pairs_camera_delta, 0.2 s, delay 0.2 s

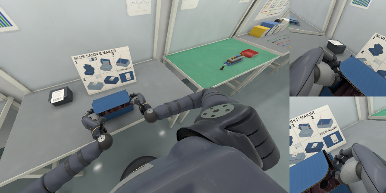R -98 19 647, -79 8 61, 31 -81 50, 12, tips 18 34 125, 25 64 126, 7 57 125, -10 43 56, -22 41 51. L -302 89 584, -11 -46 88, 97 13 19, 1, tips 16 -37 125, 25 -55 126, 6 -51 124, -11 -43 56, -22 -42 51. Base. Camera 1421, 0 -63 -78

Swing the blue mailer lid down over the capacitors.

R: position x=+21 y=-11 z=-1 rotation rx=-10.6 ry=-4.1 rz=-13.7 grip=+68 thumb thumb_x=-3 thumb_y=-37 thumb_z=-1 index index_x=-2 index_y=+33 index_z=-1 middle middle_x=+0 middle_y=+40 middle_z=+0 ring ring_x=+0 ring_y=-2 ring_z=+6 little little_x=+0 little_y=-2 little_z=+5 | L: position x=+2 y=+0 z=+4 rotation rx=-0.8 ry=+0.2 rz=+0.6 grip=-1 thumb thumb_x=-5 thumb_y=-12 thumb_z=-5 index index_x=-3 index_y=+9 index_z=-3 middle middle_x=-1 middle_y=+1 middle_z=-1 ring ring_x=+0 ring_y=+0 ring_z=+0 little little_x=+0 little_y=+0 little_z=+0
